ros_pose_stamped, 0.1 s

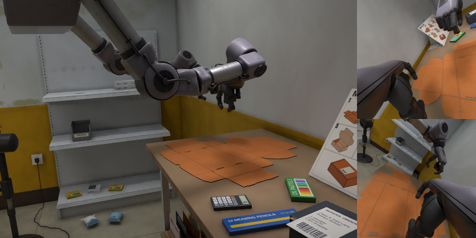R 549 -80 195, 0 0 -100, 33 95 0, 33, tips 16 13 111, 24 79 112, 5 44 75, -11 40 67, -27 37 60. L 658 175 196, 10 -12 -99, -62 77 -15, 33, tips 16 -13 111, 24 -79 112, 5 -44 75, -11 -40 66, -27 -37 60. Base. Camera -65 -916 387, 44 87 -21, 89 -46 -5
right_pose: {position: {x: 0.5488, y: -0.0796, z: 0.1948}, orientation: {x: -0.166, y: -0.986, z: 0.000, w: 0.000}}
right_gripper: {position: 0.0334}
right_thumb: {thumb_x: 0.0156, thumb_y: 0.0132, thumb_z: 0.1109}
right_index: {index_x: 0.0238, index_y: 0.0794, index_z: 0.1123}
right_middle: {middle_x: 0.0050, middle_y: 0.0437, middle_z: 0.0746}
right_ring: {ring_x: -0.0113, ring_y: 0.0400, ring_z: 0.0666}
right_little: {little_x: -0.0270, little_y: 0.0375, little_z: 0.0597}
left_pose: {position: {x: 0.6579, y: 0.1747, z: 0.1959}, orientation: {x: -0.333, y: 0.940, z: -0.073, w: 0.025}}
left_gripper: {position: 0.0333}
left_thumb: {thumb_x: 0.0155, thumb_y: -0.0132, thumb_z: 0.1109}
left_index: {index_x: 0.0238, index_y: -0.0794, index_z: 0.1123}
left_middle: {middle_x: 0.0050, middle_y: -0.0435, middle_z: 0.0747}
left_ring: {ring_x: -0.0113, ring_y: -0.0399, ring_z: 0.0656}
left_little: {little_x: -0.0270, little_y: -0.0375, little_z: 0.0597}
base: {forward: 0.0000, left: 0.0000, turn_left: 0.000}

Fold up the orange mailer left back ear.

right_pose: {position: {x: 0.5487, y: -0.0796, z: 0.1741}, orientation: {x: -0.166, y: -0.986, z: 0.000, w: 0.000}}
right_gripper: {position: 0.0335}
right_thumb: {thumb_x: 0.0155, thumb_y: 0.0138, thumb_z: 0.1107}
right_index: {index_x: 0.0238, index_y: 0.0802, index_z: 0.1125}
right_middle: {middle_x: 0.0050, middle_y: 0.0437, middle_z: 0.0747}
right_little: {little_x: -0.0267, little_y: 0.0375, little_z: 0.0596}
left_pose: {position: {x: 0.6578, y: 0.1746, z: 0.1753}, orientation: {x: -0.333, y: 0.940, z: -0.074, w: 0.025}}
left_thumb: {thumb_x: 0.0155, thumb_y: -0.0138, thumb_z: 0.1107}
left_index: {index_x: 0.0238, index_y: -0.0802, index_z: 0.1125}
left_ring: {ring_x: -0.0113, ring_y: -0.0399, ring_z: 0.0655}
left_little: {little_x: -0.0267, little_y: -0.0375, little_z: 0.0596}
base: {forward: -0.0001, left: 0.0002, turn_left: 0.000}
